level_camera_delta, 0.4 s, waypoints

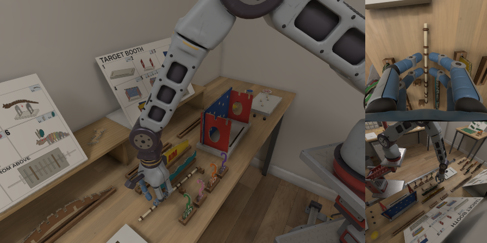R -96 557 422, 0 100 0, -76 0 65, 12, tips 18 -15 147, 18 14 147, -18 14 146, -18 -14 146. Base. Camera 1387, -1 55 84, 100 2 0

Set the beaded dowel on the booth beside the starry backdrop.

R500528502500501500501t500501500i500499500m500501500r500500500 B500500501
